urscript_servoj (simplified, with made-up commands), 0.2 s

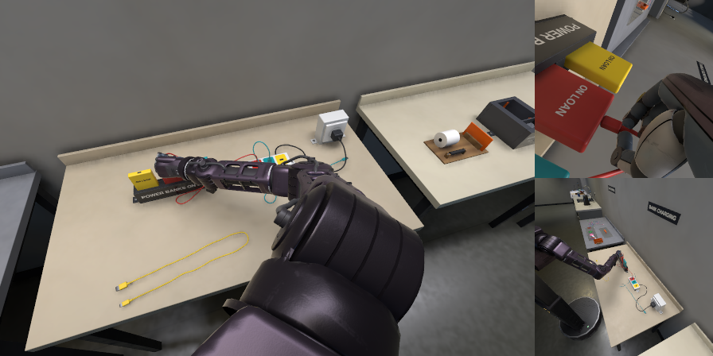R joints 15 45 -30 77 -46 -9 19, 589 -364 147, 76 -56 -31, 60 80 1, 0, tips 13 35 89, 16 43 90, 6 37 55, -9 36 48, -18 35 44. Torso joints 804. Base. Head -61 53. Camera 85 -66 717, 29 -53 -80, -88 -48 0
servoj([0.2693, 0.7929, -0.5298, 1.3478, -0.8111, -0.1582, 0.3370])
rq_move(255)
set_thumb([0.013, 0.035, 0.089])
set_index([0.016, 0.043, 0.090])
set_middle([0.006, 0.037, 0.055])
set_ring([-0.009, 0.036, 0.048])
set_little([-0.018, 0.035, 0.044])
set_torso([0.804])
set_base([0.000, 0.000, 0.0000])
set_head([-1.0707, 0.9206])

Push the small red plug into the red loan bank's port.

servoj([0.3056, 0.8210, -0.5968, 1.3629, -0.7962, -0.1936, 0.3624])
rq_move(216)
set_thumb([0.014, 0.021, 0.092])
set_index([0.014, 0.058, 0.091])
set_middle([0.005, 0.037, 0.062])
set_ring([-0.009, 0.035, 0.052])
set_little([-0.018, 0.034, 0.047])
set_base([0.000, 0.000, -0.0005])
set_head([-1.0682, 0.9210])
